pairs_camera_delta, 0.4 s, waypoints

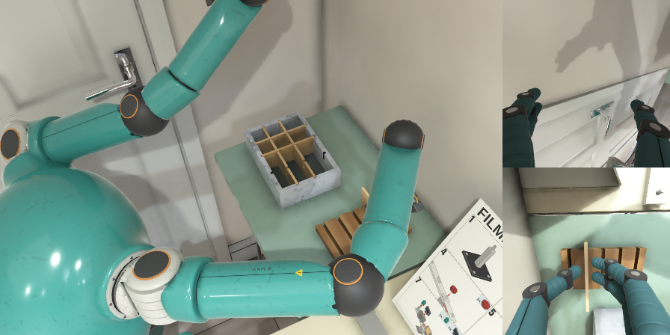R 296 100 1130, 10 64 76, -91 37 -20, 14, tips 0 -16 145, 12 15 147, -12 15 146. L -88 -337 1098, -39 -13 91, 30 92 26, 126, tips 0 75 145, 12 -74 147, -12 -74 147. Base. Camera 1047, -11 -64 -76

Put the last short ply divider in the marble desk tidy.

R: position x=+4 y=+11 z=+4 rotation rx=+0.3 ry=+1.1 rz=+1.2 thumb thumb_x=+0 thumb_y=+0 thumb_z=+0 index index_x=+0 index_y=-1 index_z=+0 middle middle_x=+0 middle_y=+0 middle_z=+0 | L: position x=+0 y=+0 z=+1 rotation rx=+0.0 ry=+0.0 rz=+0.0 | base forward=+0 left=+0 turn_left=+0.0
